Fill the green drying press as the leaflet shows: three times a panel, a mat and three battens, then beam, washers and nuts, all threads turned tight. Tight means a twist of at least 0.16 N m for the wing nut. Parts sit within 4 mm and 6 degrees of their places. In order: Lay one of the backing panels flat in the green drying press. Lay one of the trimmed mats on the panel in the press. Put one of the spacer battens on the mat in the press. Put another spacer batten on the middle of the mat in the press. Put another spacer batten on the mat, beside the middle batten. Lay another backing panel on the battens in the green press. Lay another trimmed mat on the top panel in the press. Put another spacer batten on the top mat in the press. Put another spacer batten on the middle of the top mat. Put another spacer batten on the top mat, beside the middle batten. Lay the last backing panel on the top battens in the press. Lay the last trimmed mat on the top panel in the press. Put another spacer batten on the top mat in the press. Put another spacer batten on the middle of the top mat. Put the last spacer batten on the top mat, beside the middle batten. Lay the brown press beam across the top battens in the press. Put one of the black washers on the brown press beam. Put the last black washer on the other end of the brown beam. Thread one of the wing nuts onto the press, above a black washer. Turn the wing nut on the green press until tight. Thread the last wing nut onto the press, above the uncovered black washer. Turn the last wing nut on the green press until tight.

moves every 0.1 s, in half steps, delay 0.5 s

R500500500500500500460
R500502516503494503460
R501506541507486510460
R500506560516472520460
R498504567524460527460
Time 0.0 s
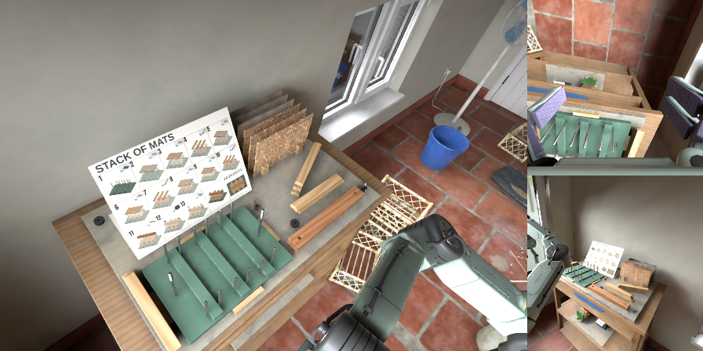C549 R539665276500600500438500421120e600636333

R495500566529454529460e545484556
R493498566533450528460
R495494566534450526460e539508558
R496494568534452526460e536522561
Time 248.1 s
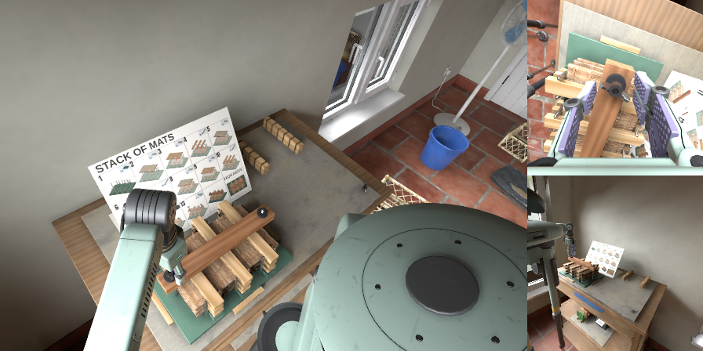C549 R467675329500600500408500539043e472629240

hold
hold
hold
hold
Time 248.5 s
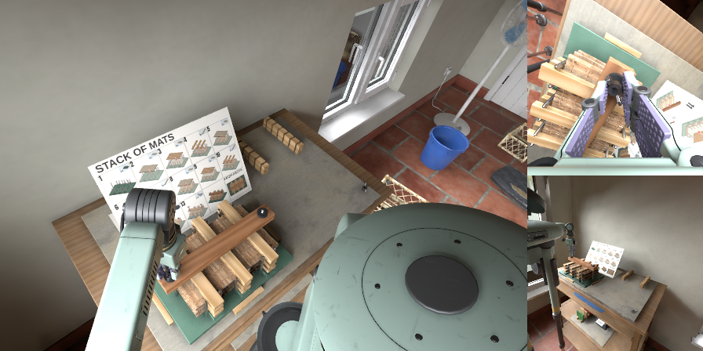C549 R467676329500600500406500534016e472628240

R499500498500526500500
R499500498500574500500e458550507
R499500498500610500500
R499500498500620500500e440578523
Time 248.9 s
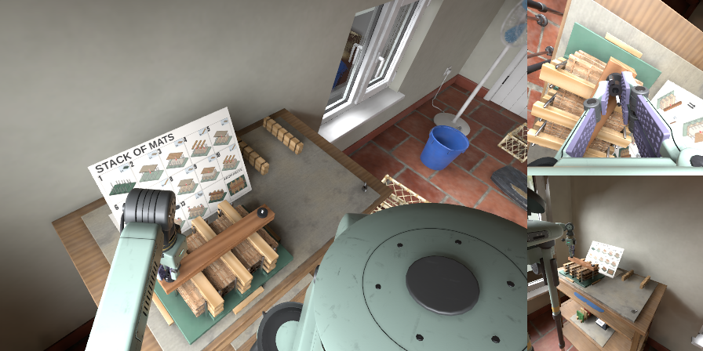C549 R467676329500600500406500534015e472628240

R499500498500622500500e459554518
R498500499500620500500e485520506
R498500501501622502500e502498499
R498500501500618500500e505494496
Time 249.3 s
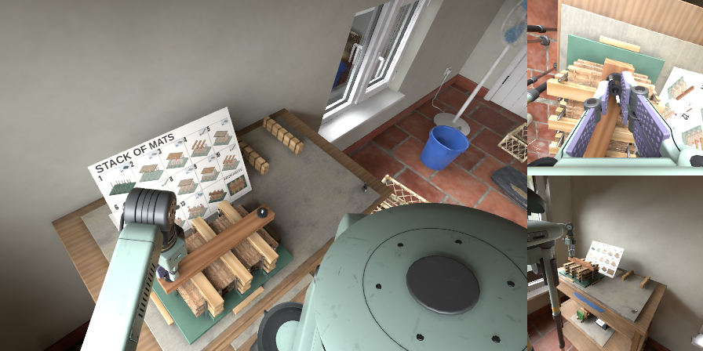C549 R467676329500600500441500580015e465637242

R498500501500620500500e502498499
R498500501500620500500e496504501
R499500502500622500500e494506502
R501500502502620499500e498504501
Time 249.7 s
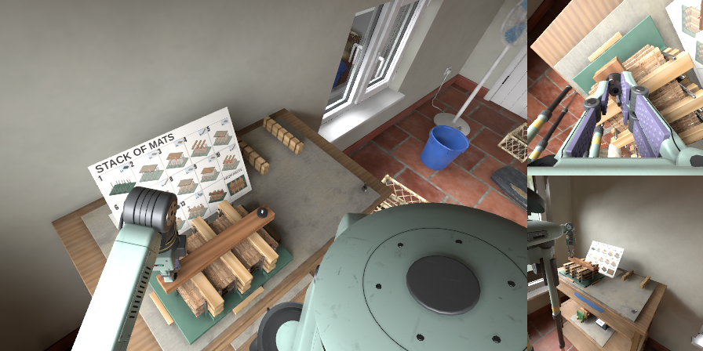C549 R467676329500600500515500599015e460643244

R501500502500618500500e502496499
R501500502500622500500e502496499
R501500502502620499500e502500499
R502500501500620500500e500500500
